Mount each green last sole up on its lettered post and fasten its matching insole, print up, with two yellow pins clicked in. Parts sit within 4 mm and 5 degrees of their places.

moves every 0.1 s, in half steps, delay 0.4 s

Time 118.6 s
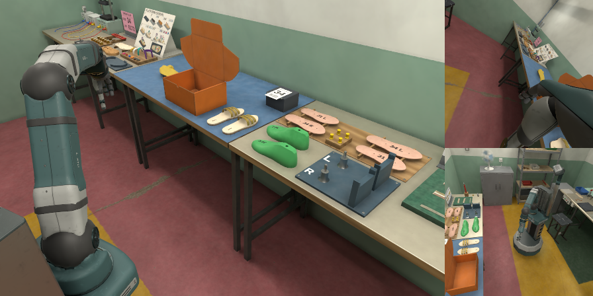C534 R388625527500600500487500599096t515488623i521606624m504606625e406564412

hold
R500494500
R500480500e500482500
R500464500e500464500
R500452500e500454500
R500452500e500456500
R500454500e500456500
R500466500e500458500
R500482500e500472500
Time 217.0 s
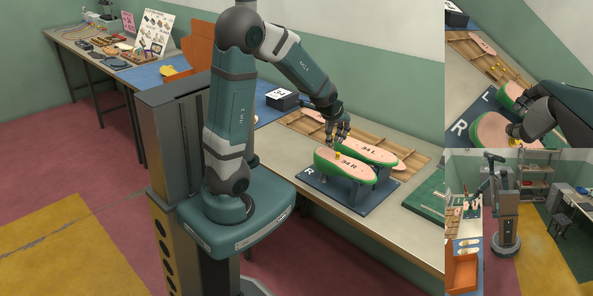C534 R587645479501600500579499561025t515526624i524567625m506567625e508541416

R535534608502490499500
R536540605502492499500
R533548600503494501500
R529554584503496501500
R525556566
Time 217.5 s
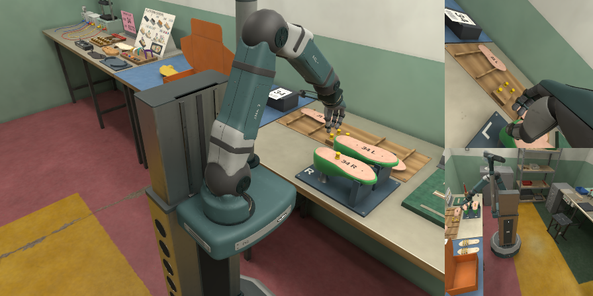C534 R592648504501600499571499571025t515526624i524567625m506567625e523547433

R518552547500498500500
R512546530
R505532515
R503518505
R501508502
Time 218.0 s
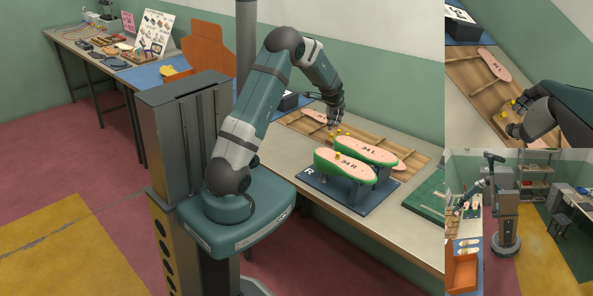C534 R602661531500600500566500575025t515526624i524567625m506567625e536560451

hold
hold
hold
R500504500
R500512500
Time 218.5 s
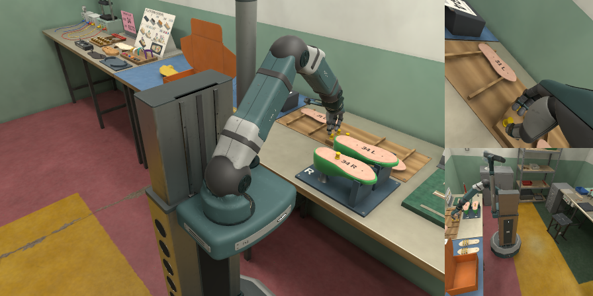C534 R604669535500600500566500575025t515526624i524567625m506567625e540566456

R499520498
R501526497500502500500t500505500i500496500m500495500
R501522497
R500516500i500496500
R500508500500500500500i500499500m500499500
Rt501505499i500498499m500497499
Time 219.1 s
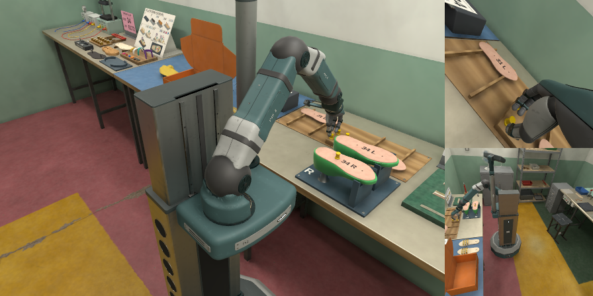C534 R604671535500600500566500575025t515526624i524567625m506567625e540567457

Rt500501500i500499500m500499500
Rt501504499i500498500m500498499
Rt500502501i500497501m500496501
Ri500496500
Rt500502501i500495500m500496501
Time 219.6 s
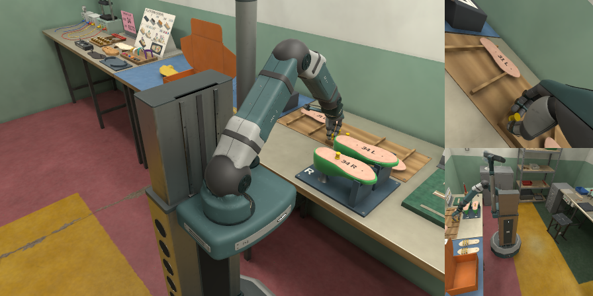C534 R604675535500600500566500575015t515532624i524563625m506562625e542569458

Rt500503500i500495500m500499500
Rt500500499i500495500
Ri500495500m500500499
Rt500503499i500499499m500497499
Rt500508498i499499499m500496498
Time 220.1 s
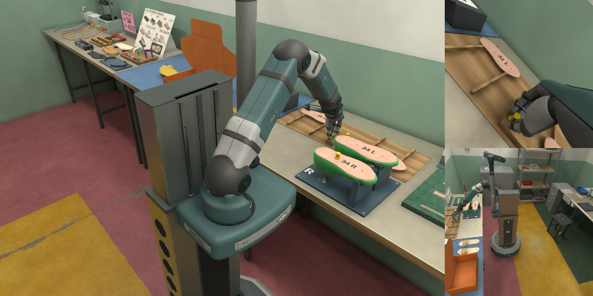C534 R604675535500600500566500575008t515535625i524558625m506557626e542569458

Rm500497499
hold
R500494500t500505499i500498499
R499488498m500497499
R499476494t500505499
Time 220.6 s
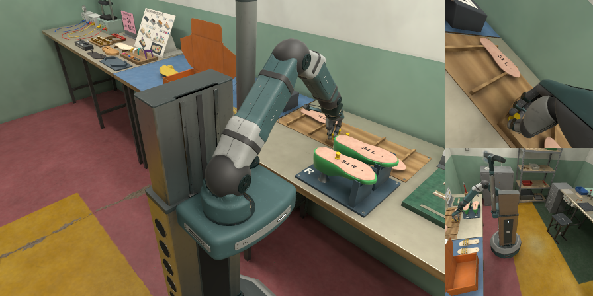C534 R604675535500600500566500575005t515535624i524555625m507557625e542569458

R499464485500502500500
R499450470500504500500
R500440455502506499500
R500430440502508499500t500506498m499496498
R500426427500510500500
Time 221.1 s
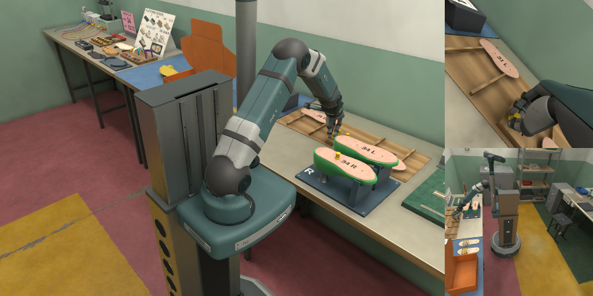C534 R604673534500600500566500575005t515536624i524555625m507557626e541567457

R498428414500512500500i499497499
R497430408500512500500t500507498m500496498
R495438402500514500500
R494448396498516501500
R494464392499518503500
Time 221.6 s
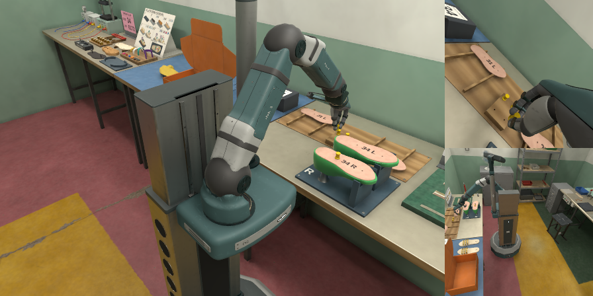C534 R604656521501600501571499571004t515537624i524555625m506557626e534556445

R496478386498518501500
R499492383498520501500
R500500382498522501500
R503508383496522502500
R504512385496522502500
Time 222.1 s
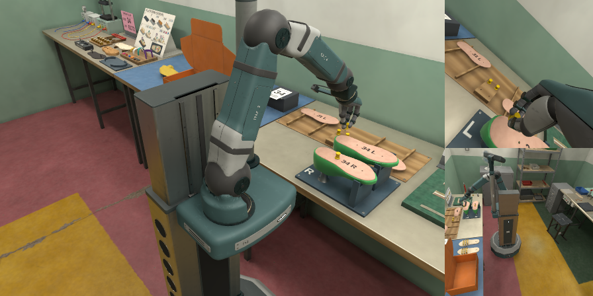C534 R602642498501600502579498562004t515537624i524555625m506557625e521544427

R506516397498522501500
R505520413498518501500
R506520435498514501500
R504518454498510501500
R502514472
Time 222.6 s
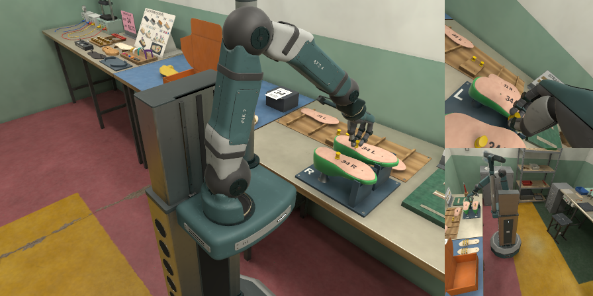C534 R601641466500600501590499544004t515537624i524555625m506557625e510541416

R503510488
hold
hold
R499500498
hold
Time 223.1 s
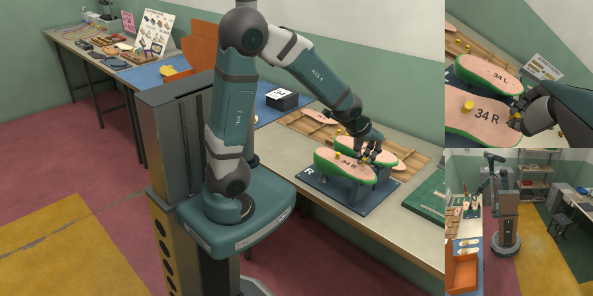C534 R601646451500600501594500533004t515537624i524555625m506557625e509541413

hold
R502502499
R502504499
R502506499500500500500
R502508499
R502510499
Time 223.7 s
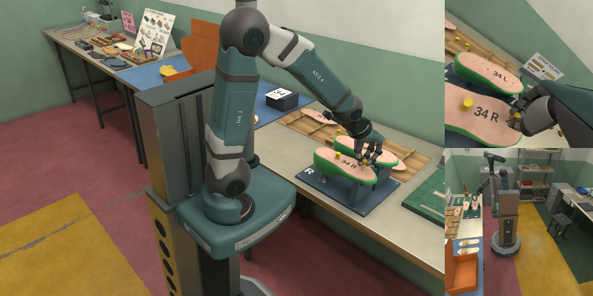C534 R601647450500600500594500533004t515537624i524555625m506557625e509541414

R500510500
R498510501
R498508501
hold
hold
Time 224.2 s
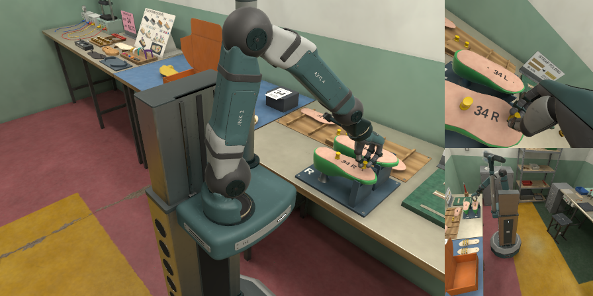C534 R602649450500600500594500533004t515537624i524555625m506557625e511541414

hold
R500504500
R500506500
R498508501
R497508499
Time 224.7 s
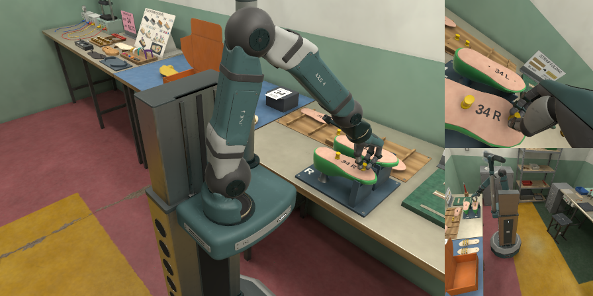C534 R602650450500600500594500533004t515537624i524555625m506557625e512541414

R497508499
R498508501
R498508501
hold
R497502499
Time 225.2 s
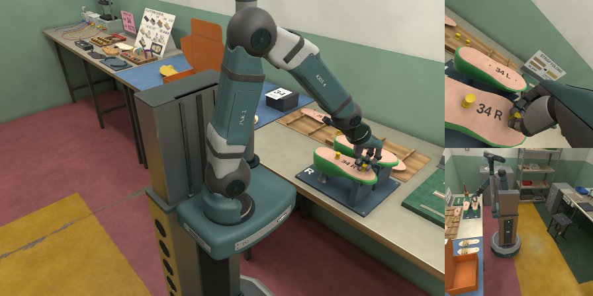C534 R602652450500600500594500533004t515537624i524555625m506557625e513541415

R497496499
R498494501
hold
R501494502
hold
hold
